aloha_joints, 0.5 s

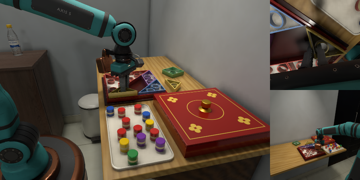R joints -7 -11 123 0 67 -135, 517 58 39, 0 0 -100, -61 -79 0, 12. Camera 499 -579 366, 8 88 -46, 100 -10 0
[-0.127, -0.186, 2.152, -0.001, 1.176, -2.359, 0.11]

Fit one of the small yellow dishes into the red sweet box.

[-0.129, -0.180, 2.165, -0.002, 1.157, -2.357, 0.07]
